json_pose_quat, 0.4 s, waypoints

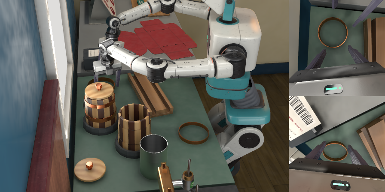R 639 -99 61, 8 25 -97, -93 36 1, 95. L 622 46 60, 10 -23 -97, -88 -47 1, 95. Base. Camera 261 1627 1130, 9 -81 -57, -99 -11 0
{"right": {"position": [0.639, -0.099, 0.061], "rotation": [0.105, -0.561, 0.817, 0.078], "gripper": 0.095}, "left": {"position": [0.622, 0.046, 0.060], "rotation": [0.071, 0.850, -0.511, 0.103], "gripper": 0.095}, "base": [0.000, 0.000, 0.000]}

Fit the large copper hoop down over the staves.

{"right": {"position": [0.640, -0.098, 0.060], "rotation": [0.106, -0.562, 0.817, 0.078]}, "left": {"position": [0.632, 0.045, 0.060], "rotation": [0.067, 0.848, -0.513, 0.114]}}
